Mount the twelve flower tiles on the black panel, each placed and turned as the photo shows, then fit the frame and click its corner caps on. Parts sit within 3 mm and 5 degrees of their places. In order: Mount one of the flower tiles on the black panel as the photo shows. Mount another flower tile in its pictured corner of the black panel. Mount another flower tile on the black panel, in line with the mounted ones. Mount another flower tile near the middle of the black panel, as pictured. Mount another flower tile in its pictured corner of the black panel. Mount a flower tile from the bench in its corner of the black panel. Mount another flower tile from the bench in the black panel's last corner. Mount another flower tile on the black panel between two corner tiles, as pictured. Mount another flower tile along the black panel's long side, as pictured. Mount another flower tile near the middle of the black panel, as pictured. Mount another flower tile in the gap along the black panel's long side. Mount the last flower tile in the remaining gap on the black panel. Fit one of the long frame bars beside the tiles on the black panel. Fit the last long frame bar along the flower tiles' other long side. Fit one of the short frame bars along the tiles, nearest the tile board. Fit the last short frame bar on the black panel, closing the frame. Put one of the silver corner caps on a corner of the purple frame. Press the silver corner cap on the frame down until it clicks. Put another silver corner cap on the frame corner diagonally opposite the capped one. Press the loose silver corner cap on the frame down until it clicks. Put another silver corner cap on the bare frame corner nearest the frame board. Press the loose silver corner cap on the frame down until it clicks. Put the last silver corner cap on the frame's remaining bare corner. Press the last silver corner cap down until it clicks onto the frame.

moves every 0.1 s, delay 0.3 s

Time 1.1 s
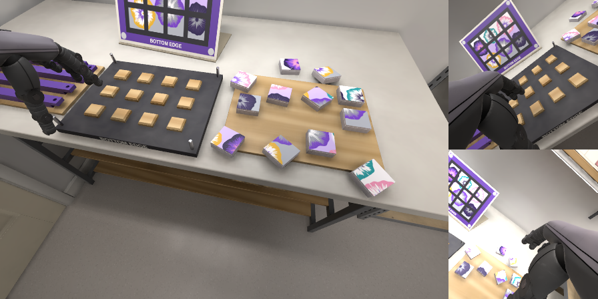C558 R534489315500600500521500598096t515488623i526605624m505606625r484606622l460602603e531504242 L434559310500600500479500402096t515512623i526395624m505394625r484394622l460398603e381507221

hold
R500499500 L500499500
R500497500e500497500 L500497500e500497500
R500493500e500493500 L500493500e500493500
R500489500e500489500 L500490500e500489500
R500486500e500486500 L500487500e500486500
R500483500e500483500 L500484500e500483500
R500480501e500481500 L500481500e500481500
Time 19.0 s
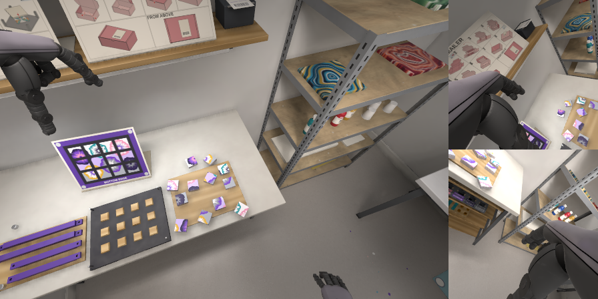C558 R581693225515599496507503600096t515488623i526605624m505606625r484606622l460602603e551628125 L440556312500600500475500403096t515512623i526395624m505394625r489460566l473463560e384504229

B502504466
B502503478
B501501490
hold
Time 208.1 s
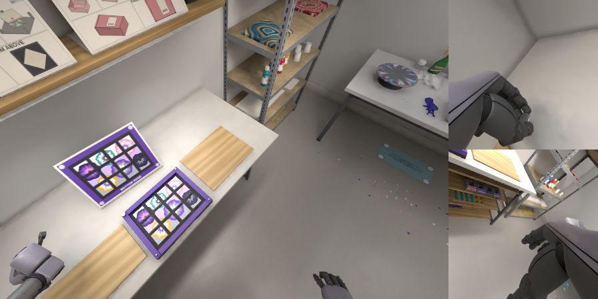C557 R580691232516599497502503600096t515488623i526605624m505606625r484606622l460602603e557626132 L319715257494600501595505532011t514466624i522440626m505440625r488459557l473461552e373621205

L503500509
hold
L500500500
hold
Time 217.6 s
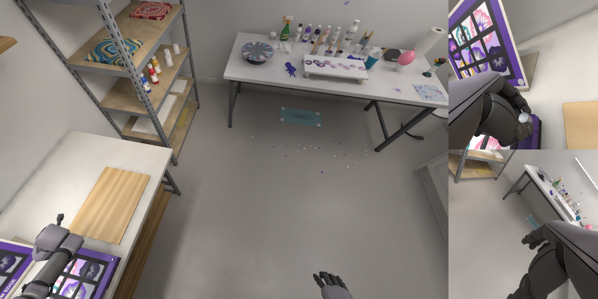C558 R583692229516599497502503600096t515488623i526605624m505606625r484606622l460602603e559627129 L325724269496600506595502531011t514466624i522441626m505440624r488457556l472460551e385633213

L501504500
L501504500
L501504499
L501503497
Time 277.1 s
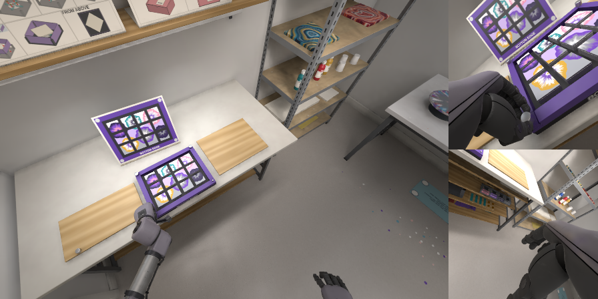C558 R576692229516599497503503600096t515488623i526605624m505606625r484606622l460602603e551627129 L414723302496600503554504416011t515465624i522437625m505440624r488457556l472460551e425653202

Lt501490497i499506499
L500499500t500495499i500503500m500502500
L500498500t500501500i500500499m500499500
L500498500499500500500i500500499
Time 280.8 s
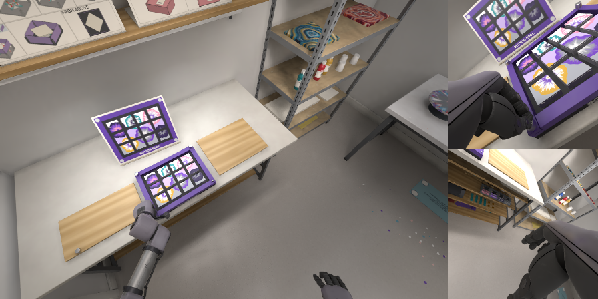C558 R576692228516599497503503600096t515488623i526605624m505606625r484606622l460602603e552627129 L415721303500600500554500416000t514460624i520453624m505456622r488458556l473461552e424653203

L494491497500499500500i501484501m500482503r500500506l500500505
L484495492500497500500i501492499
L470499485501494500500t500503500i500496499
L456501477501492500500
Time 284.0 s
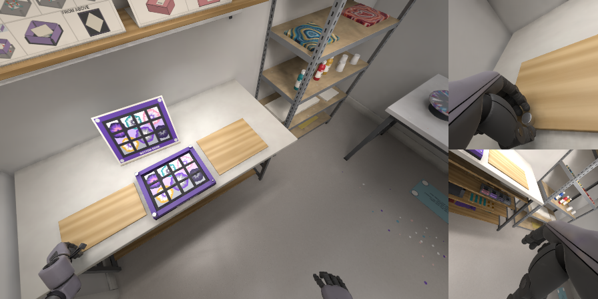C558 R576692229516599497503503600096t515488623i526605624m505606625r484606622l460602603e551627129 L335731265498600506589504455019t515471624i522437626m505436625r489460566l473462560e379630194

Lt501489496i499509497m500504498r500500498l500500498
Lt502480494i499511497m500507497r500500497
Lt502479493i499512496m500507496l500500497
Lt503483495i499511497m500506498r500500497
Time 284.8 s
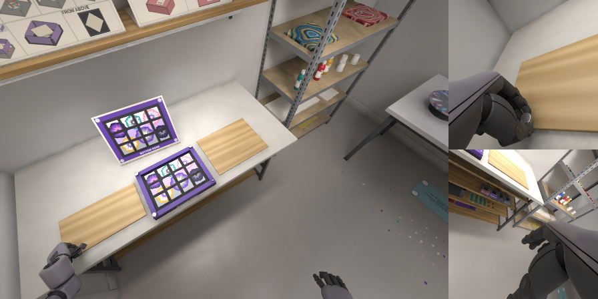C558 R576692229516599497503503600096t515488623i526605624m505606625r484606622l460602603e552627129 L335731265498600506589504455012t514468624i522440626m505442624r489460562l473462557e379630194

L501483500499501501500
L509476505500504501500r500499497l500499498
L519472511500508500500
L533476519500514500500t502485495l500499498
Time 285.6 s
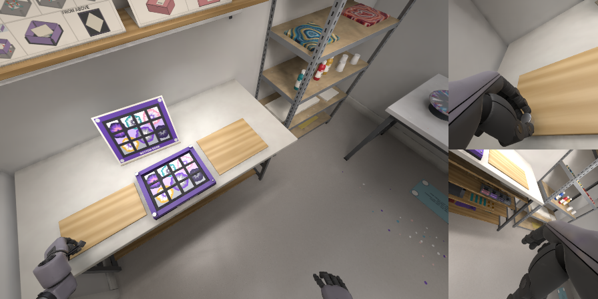C558 R576692229516599497503503600096t515488623i526605624m505606625r484606622l460602603e551627129 L345718271497600505581505441012t515468624i522440626m505442624r488459557l473461552e372621190

L557500532500524500500t503486496i499510497
L555500531500523499500
L556500531500524500500m500503499
L556500531500524500500t502484495i499511496m500504499
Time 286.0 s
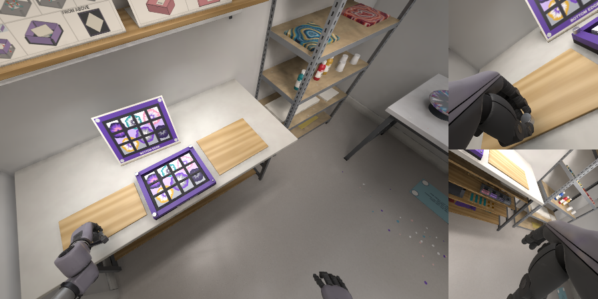C558 R576692228516599497503503600096t515488623i526605624m505606625r484606622l460602603e551627129 L369717284499600505557505418012t515468624i522440626m505442624r488457556l472460551e381631190

L555501531500523500500t503482494i499512495m500505498
L556500532500524500500t503481493i499514495m500506497
L557500531500524500500i499513495
L555500531500524500500
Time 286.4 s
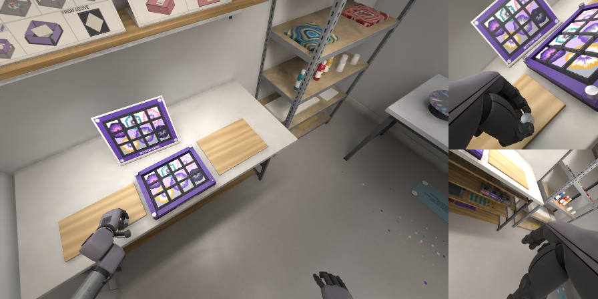C558 R576692228516599497503503600096t515488623i526605624m505606625r484606622l460602603e551627129 L392717297501600505526505404012t515467624i522440626m505442625r488457556l472460551e396642196

L555500531500524500500
L555500531500524500500
L555500530500523500500
L556500531500524500500
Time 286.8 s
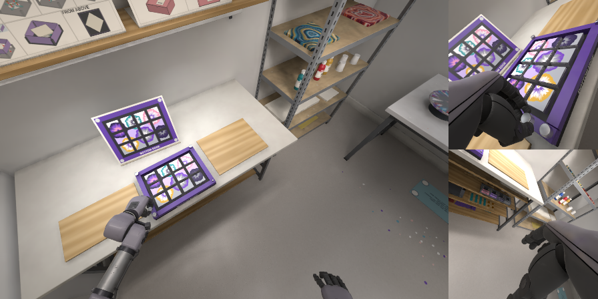C558 R576692228516599497503503600096t515488623i526605624m505606625r484606622l460602603e551627129 L416717310502600504492505400011t515467624i522440626m505442624r488457556l472460551e411651207

L554500530500523501500
L554500531500523501500
L556499531500523500500
L556499531500524500500
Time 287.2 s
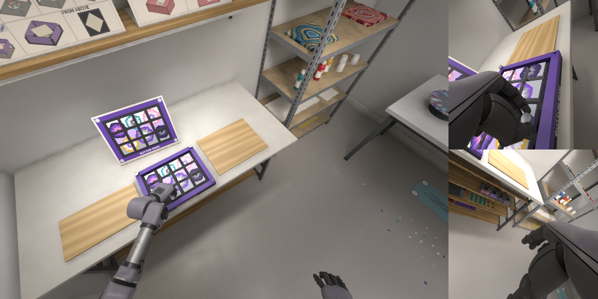C558 R576692229516599497503503600096t515488623i526605624m505606625r484606622l460602603e551627129 L440717323504600504459505409011t515467624i522440626m505442624r488457556l472460551e427653223

L555500530500523500500
L549500527500520500500
L542499524500518500500
L528501516500512500500
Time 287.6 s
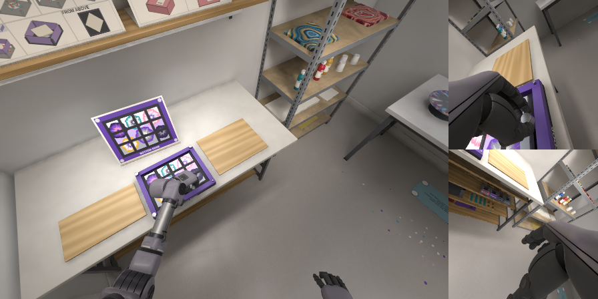C558 R576692229516599497503503600096t515488623i526605624m505606625r484606622l460602603e551627129 L464717336504600502431504428011t515467624i522440626m505442624r488457556l472460551e441649244

L516503509500507500500
L505506502
L501504501t503487496i499511496m500503499
hold
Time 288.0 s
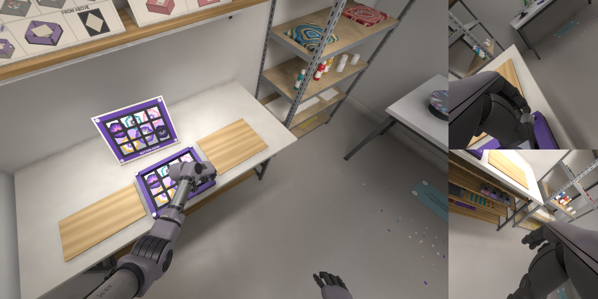C558 R576692229516599497503503600096t515488623i526605624m505606625r484606622l460602603e551627129 L479717345504600501417504445011t515467624i522440626m505442624r488457556l472460551e449640259

L499501500
Lt502487496m500503499
hold
L500500500t501486496i499510497m500504498
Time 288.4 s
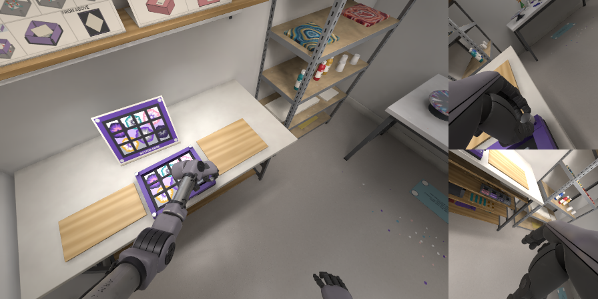C558 R576692229516599497503503600096t515488623i526605624m505606625r484606622l460602603e552627129 L480719345504600501416504446012t515467624i522439626m505442625r488457556l472460551e449640260

L501502500500500501500
L503504500499500502500
L504505501498500502500
L503505501498500503500
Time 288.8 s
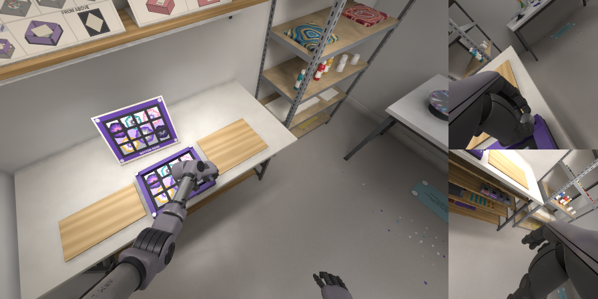C558 R576692229516599497503503600096t515488623i526605624m505606625r484606622l460602603e552627129 L480719345504600501416504446012t514468624i522440626m505442624r488457556l472460551e449640261

L502505500
L501505499
L500504500
L499504500t502485495
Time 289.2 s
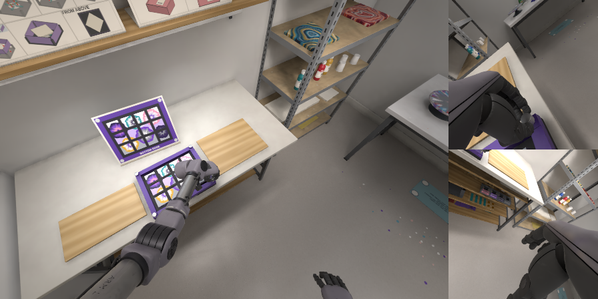C558 R576692229516599497503503600096t515488623i526605624m505606625r484606622l460602603e551627129 L481721345500600499416500446012t514468624i522440626m505442624r488457556l472460551e451637264

L500505499
L500504499t502487496
L500503499t502486496m500505498
hold
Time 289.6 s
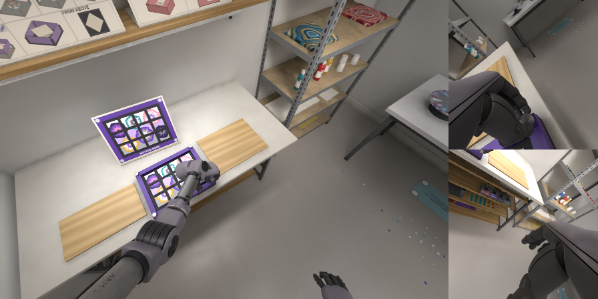C558 R576692229516599497503503600096t515488623i526605624m505606625r484606622l460602603e551627129 L481723345500600499416500446012t514467624i522439626m505441624r488457556l472460551e451636265

hold
Lt502487496i499509497
L500500499t501495499i500504499m500502499
L500499499t500501500i500499500m500499500
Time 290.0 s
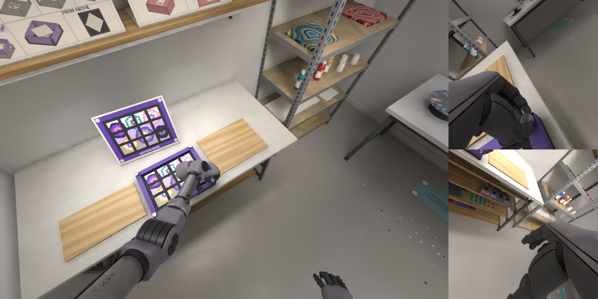C558 R576692229516599497503503600096t515488623i526605624m505606625r484606622l460602603e551627129 L481724345500600499416500446012t514467624i522439626m505441624r488457556l472460551e451636265

L500498499
L500497499t500501500i500499500
L500494499i500499500m500499500
L500493499t500502500i500498500m500498500
L501493500501500500500t502498500i500505499m500499500r501503511l501502509
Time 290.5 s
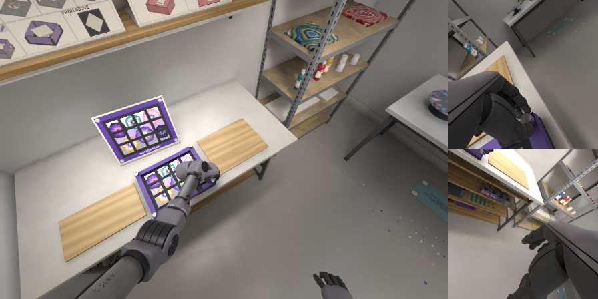C558 R576692229516599497503503600096t515488623i526605624m505606625r484606622l460602603e552627129 L481723345500600499416500446015t513469624i522438626m505439625r488457556l472460551e451637264

L501496500t502495500i499508499
L500498500
Lt501495500i499506499l500500502
Lt500496500i499505500
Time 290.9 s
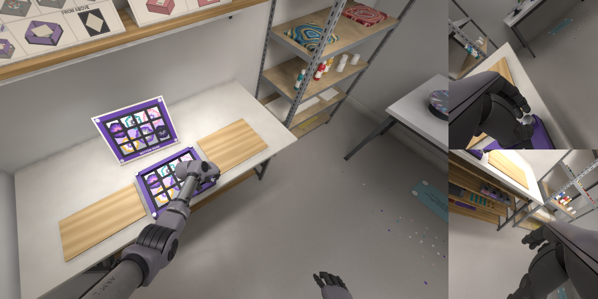C558 R576692229516599497503503600096t515488623i526605624m505606625r484606622l460602603e552627129 L481720345500600500416500446015t514469624i522439626m505438625r488459561l473462555e451638262

Lt500496500i500504500
Lt500496500
Lt500496500i500502500
L500501501t500496500
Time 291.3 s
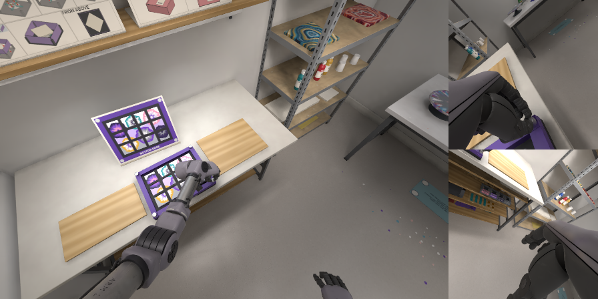C558 R576692229516599497503503600096t515488623i526605624m505606625r484606622l460602603e552627129 L481720345500600500416500446005t515463624i521447625m505438625r489460566l473462560e451638262

L500503501t501489496i499507497m500506498r500500498l500500499
L500505501t503477489i499513494m500512495r500500497l500500497
L500507500t504474487i499515493m500513495
L500509499t505469484i499517492m500511495r500500497
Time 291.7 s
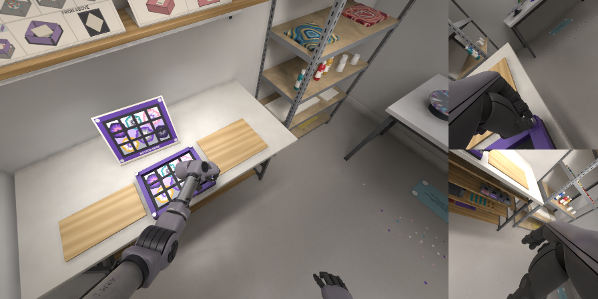C558 R576692229516599497503503600096t515488623i526605624m505606625r484606622l460602603e552627129 L481721345500600500416500446001t515459625i521448626m505438625r489460566l473462559e451638262

L499510498t506472485r500500497l500500498
L498512496l500500498
L498514494t506474486r500500497l500500498
L498516494l500500498
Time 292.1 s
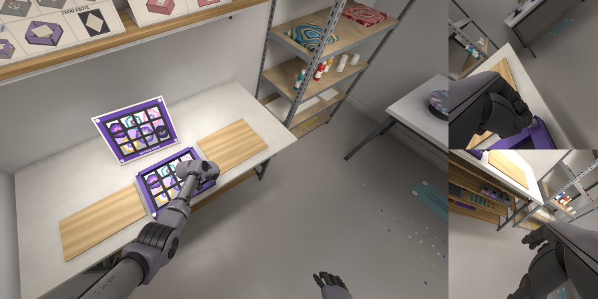C558 R576692229516599497503503600096t515488623i526605624m505606625r484606622l460602603e551627129 L482721346501600500416501446000t513454622i521449625m505447621r489460563l473462557e452637264

L499518493r500499497l500499498
L501501499500500500500r500499497l500499498
Ll500499498
L500501499r500499498l500499498
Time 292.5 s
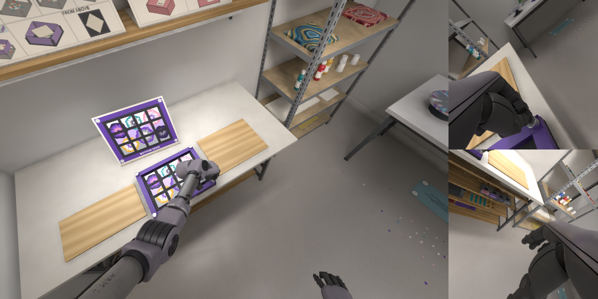C558 R576692229516599497503503600096t515488623i526605624m505606625r484606622l460602603e551627129 L482722347501600500416501446000t514453622i521449625m505447622r489459559l473462554e452636265

hold
L500501499r500499499l500499499
hold
Lt506475486
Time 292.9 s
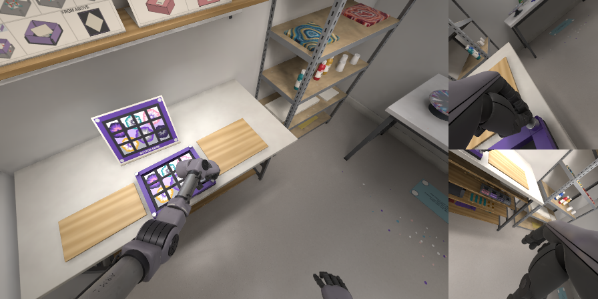C558 R576692229516599497503503600096t515488623i526605624m505606625r484606622l460602603e552627129 L482721347501600500416501446000t513453622i521449625m505447622r488458556l472461552e452636265

L500497499t505484492i499510495m500501499r500500501l500500501
L500492499t502510501i501491500m500487502r500501505l500501504
L500489500t500528502i502475500m500480503r500503507l501502506
L500488501t500530503i502474500m500476503r500501506l500501505
L497491496500499500500t501527502i502481500m500483502r500501506l500501505
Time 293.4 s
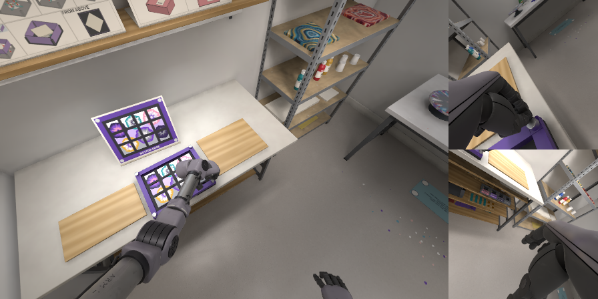C558 R576692228516599497503503600096t515488623i526605624m505606625r484606622l460602603e552627129 L482720346501600500416501446000t514453622i521447625m505444622r488458557l472460552e451637263

L493494490500498500500i501491500
L485495478501496501500t501506500
L476491467501493502500i500498500
L470490457501491502500
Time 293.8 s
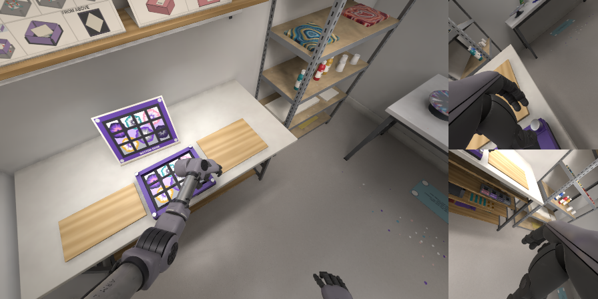C558 R576692229516599497503503600096t515488623i526605624m505606625r484606622l460602603e552627129 L481716345501600500417501445049t515485625i523422625m505420625r489460565l473462559e451641258

L466487453501491502500
L465487450501491502500
L465487451501490502500
L464487450501489502500
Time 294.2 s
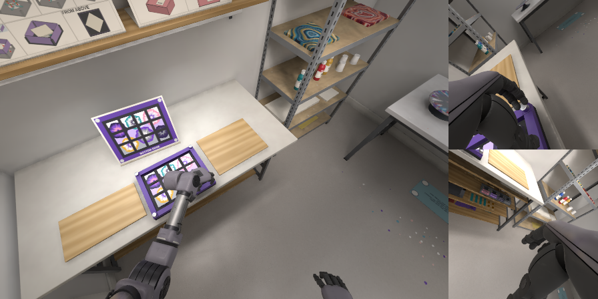C558 R576692229516599497503503600096t515488623i526605624m505606625r484606622l460602603e552627129 L469711328498600503424500436052t515487625i524420626m505420625r489460566l473462559e444651234

L464487451501490503500
L466487451501490503500
L465486451501490503500
L465487451501490502500
